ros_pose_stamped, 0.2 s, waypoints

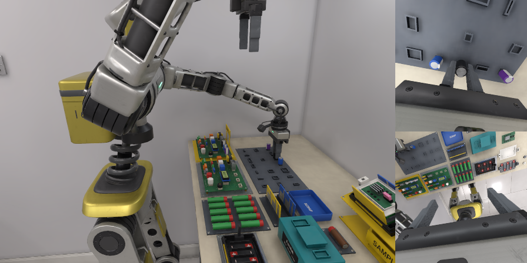R 339 -37 497, 0 0 -100, 0 -100 0, 110. L 557 307 27, 0 0 -100, -5 100 0, 23. Base. Camera 197 -693 523, 2 94 -35, 100 -3 -3
right_pose: {position: {x: 0.3391, y: -0.0367, z: 0.4969}, orientation: {x: -1.000, y: 0.001, z: 0.000, w: 0.001}}
right_gripper: {position: 0.1100}
left_pose: {position: {x: 0.5573, y: 0.3069, z: 0.0266}, orientation: {x: -0.025, y: 1.000, z: -0.001, w: 0.000}}
left_gripper: {position: 0.0230}
base: {forward: 0.0000, left: 0.0000, turn_left: 0.000}

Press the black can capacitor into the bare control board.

right_pose: {position: {x: 0.3391, y: -0.0366, z: 0.4969}, orientation: {x: -1.000, y: 0.001, z: 0.000, w: 0.001}}
left_pose: {position: {x: 0.5568, y: 0.3074, z: 0.0264}, orientation: {x: -0.017, y: 1.000, z: 0.000, w: 0.000}}
left_gripper: {position: 0.0002}
base: {forward: -0.0006, left: 0.0000, turn_left: 0.000}
